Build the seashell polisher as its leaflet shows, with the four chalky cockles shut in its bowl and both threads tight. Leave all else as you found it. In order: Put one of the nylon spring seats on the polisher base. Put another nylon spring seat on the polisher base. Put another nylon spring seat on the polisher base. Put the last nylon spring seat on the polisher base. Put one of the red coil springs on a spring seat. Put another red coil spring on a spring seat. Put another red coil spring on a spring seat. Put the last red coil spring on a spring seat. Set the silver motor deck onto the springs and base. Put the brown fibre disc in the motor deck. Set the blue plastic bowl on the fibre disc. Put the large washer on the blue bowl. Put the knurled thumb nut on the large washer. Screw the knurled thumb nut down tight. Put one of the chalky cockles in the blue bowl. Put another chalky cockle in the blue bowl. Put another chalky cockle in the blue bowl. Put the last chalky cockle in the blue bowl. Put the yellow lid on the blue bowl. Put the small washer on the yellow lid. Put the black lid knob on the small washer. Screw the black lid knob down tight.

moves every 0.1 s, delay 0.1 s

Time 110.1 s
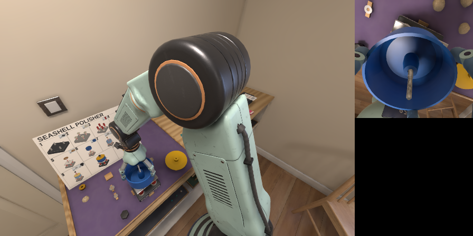C539 R460638327503600498579499561122t500426647i558529648m440532647e511517291

R500500500500500500500t498520503
Rt498520503
Rt498520503
Rt498520503
Rt498520503m519481501
Rt498520503
Rt498520503
R500500500t498520503
Rt498515503i492493501m516487501
R500501500499500500500t499506501i497497500m506494501
R500502500498500500500t500499500i501500500m499500500
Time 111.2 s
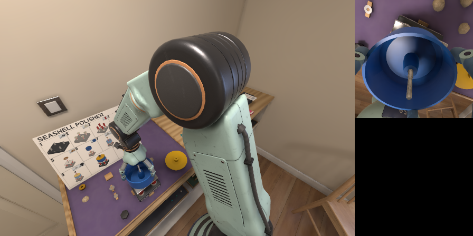C539 R460637327503600498579499561122t500426647i558529648m440532647e511517291

R500502501t500497500i502502500m497501500
Rt500495500i504502501m496502501
R500501500t500497500i506506500m495504500
Rt500500501i505506499
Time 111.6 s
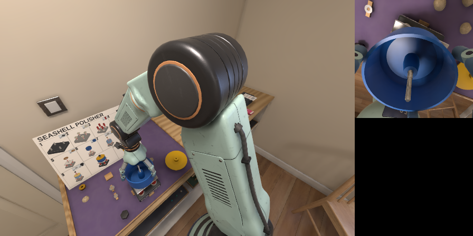C539 R460638328503600497579500561131t500421647i562531648m436534648e511517292

Rt500502500i503505499
Rt500503500i502503499m500502499
R500499500i501502500
R500498500
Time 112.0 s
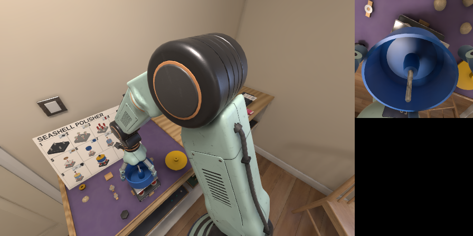C539 R460638328503600497579500561136t500422647i566536647m434537647e511517292

R500494500i500501500
R500490500
R500487500
R500485500
